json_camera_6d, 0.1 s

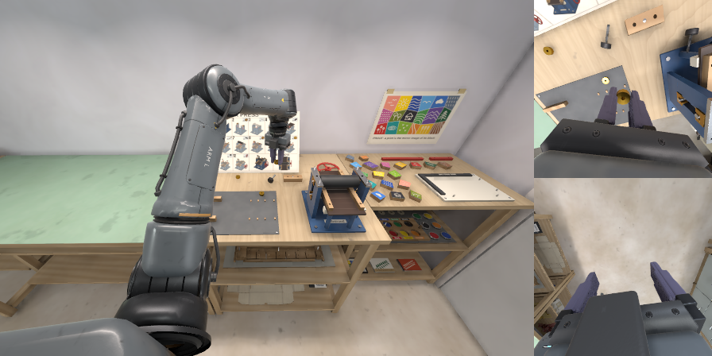R 298 503 -105, 0 80 59, 12 59 -80, 94. L 43 -76 797, 0 80 60, 88 28 -38, 23. Base. Head 83 36. Camera 602, 0 -80 -59
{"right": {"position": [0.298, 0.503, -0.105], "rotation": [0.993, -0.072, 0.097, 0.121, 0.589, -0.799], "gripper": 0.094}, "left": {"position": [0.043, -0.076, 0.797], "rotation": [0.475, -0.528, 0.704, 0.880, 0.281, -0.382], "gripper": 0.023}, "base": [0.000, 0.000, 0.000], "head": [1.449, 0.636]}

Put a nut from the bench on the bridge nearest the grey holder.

{"right": {"position": [0.298, 0.503, -0.105], "rotation": [0.993, -0.072, 0.097, 0.121, 0.590, -0.798], "gripper": 0.094}, "left": {"position": [0.079, -0.078, 0.778], "rotation": [0.331, -0.559, 0.760, 0.944, 0.193, -0.269], "gripper": 0.000}, "base": [0.000, 0.000, 0.000], "head": [1.448, 0.637]}
